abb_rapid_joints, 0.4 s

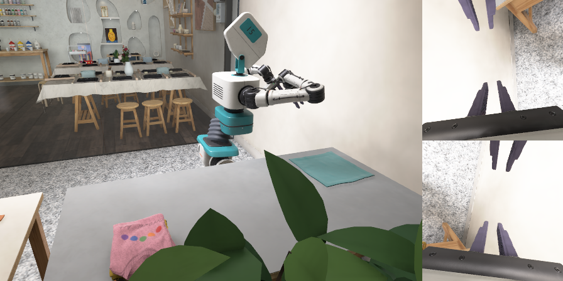R joints 102 42 -82 132 69 -86 -6, 459 -92 1010, 63 17 -76, 76 6 64, 25. L joints 101 31 -79 131 67 -98 8, 446 71 1009, 65 -7 -76, -76 -6 -64, 25. Torso joints 289. Base. Camera -631 -1556 1478, 29 88 -38, 95 -32 0
T_ROB_R: MoveAbsJ [102.4,42.1,-81.7,132.0,69.0,-85.8,-6.0], vmax, fine, tool0;
T_ROB_R: g_MoveTo 24.6;
T_ROB_L: MoveAbsJ [100.5,31.4,-79.4,130.8,66.6,-97.6,8.3], vmax, fine, tool0;
T_ROB_L: g_MoveTo 24.5;
Set_torso [289.2];
Set_base [0.0,0.0,0.0];

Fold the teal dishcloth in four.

T_ROB_R: MoveAbsJ [102.4,42.3,-81.6,132.1,69.0,-85.7,-6.1], vmax, fine, tool0;
T_ROB_L: MoveAbsJ [100.6,31.2,-79.4,130.7,66.6,-97.6,8.3], vmax, fine, tool0;
Set_base [17.8,-1.4,-5.5];
